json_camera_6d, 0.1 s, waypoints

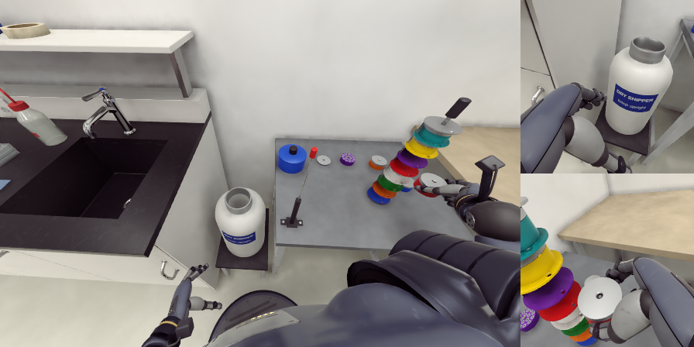R 510 38 515, -11 -11 99, 99 -12 10, 60, tips 14 9 124, 24 84 126, 6 84 125, -10 43 56, -22 42 51. L -151 343 531, 55 25 80, 52 64 -56, 96, tips 15 12 123, 21 -106 124, 4 -106 125, -13 -107 122, -28 -104 102. Base. Head -21 49. Camera 1058, 0 -66 -75
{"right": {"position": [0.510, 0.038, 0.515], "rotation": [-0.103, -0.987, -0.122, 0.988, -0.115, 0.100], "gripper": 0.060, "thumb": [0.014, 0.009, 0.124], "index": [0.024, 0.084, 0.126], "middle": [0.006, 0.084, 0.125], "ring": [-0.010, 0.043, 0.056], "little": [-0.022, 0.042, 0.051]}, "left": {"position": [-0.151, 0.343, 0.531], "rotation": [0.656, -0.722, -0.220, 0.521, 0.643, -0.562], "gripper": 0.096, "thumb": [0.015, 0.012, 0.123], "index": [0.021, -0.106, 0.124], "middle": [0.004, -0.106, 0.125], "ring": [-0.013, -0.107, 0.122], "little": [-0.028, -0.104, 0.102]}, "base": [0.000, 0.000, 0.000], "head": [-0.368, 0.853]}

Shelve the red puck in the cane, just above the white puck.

{"right": {"position": [0.509, 0.032, 0.520], "rotation": [-0.103, -0.987, -0.122, 0.989, -0.115, 0.096], "gripper": 0.045, "thumb": [0.018, 0.034, 0.121], "index": [0.023, 0.070, 0.124], "middle": [0.006, 0.073, 0.123], "ring": [-0.010, 0.043, 0.056], "little": [-0.021, 0.042, 0.051]}, "left": {"position": [-0.151, 0.343, 0.531], "rotation": [0.655, -0.723, -0.221, 0.521, 0.643, -0.561], "gripper": 0.096, "thumb": [0.015, 0.012, 0.123], "index": [0.021, -0.106, 0.124], "middle": [0.004, -0.106, 0.125], "ring": [-0.013, -0.107, 0.122], "little": [-0.028, -0.104, 0.102]}, "base": [0.000, 0.000, 0.000], "head": [-0.363, 0.854]}
